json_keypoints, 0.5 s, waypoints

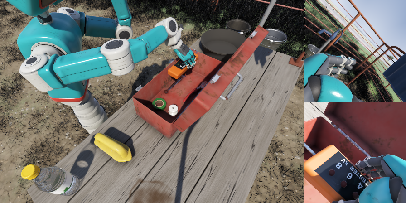R 518 -5 174, 16 29 -94, 73 -67 -9, 45, tips 10 4 83, 13 58 83, 3 59 83, -8 58 80, -18 58 72. L 421 133 449, 77 -61 18, -63 -78 7, 63, tips 10 8 81, 14 -69 82, 3 -70 83, -8 -70 80, -19 -69 68. Camera 356 -503 585, 1 60 -80, 100 -8 -5
{"right": {"points": [498.9, -40.4, 287.4, 494.0, 16.7, 177.1, 541.5, -27.0, 171.4], "thumb": [9.7, 3.8, 82.6], "index": [13.4, 58.4, 83.0], "middle": [2.8, 58.5, 82.7], "ring": [-8.2, 57.9, 80.0], "little": [-18.4, 57.8, 72.0]}, "left": {"points": [327.8, 206.2, 427.6, 394.7, 101.0, 451.9, 446.8, 165.8, 446.2], "thumb": [9.9, 7.6, 81.3], "index": [13.9, -69.4, 82.1], "middle": [2.6, -69.7, 82.7], "ring": [-8.3, -70.2, 80.2], "little": [-18.6, -68.6, 67.6]}}

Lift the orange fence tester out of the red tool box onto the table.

{"right": {"points": [500.6, -39.5, 336.6, 499.7, 12.4, 225.5, 537.0, -21.9, 220.9], "thumb": [10.3, 34.8, 75.5], "index": [14.4, 41.4, 81.0], "middle": [3.2, 50.7, 81.7], "ring": [-7.7, 52.9, 79.6], "little": [-19.4, 55.8, 73.0]}, "left": {"points": [327.7, 206.2, 477.2, 394.8, 101.0, 500.7, 446.9, 165.9, 494.9]}}
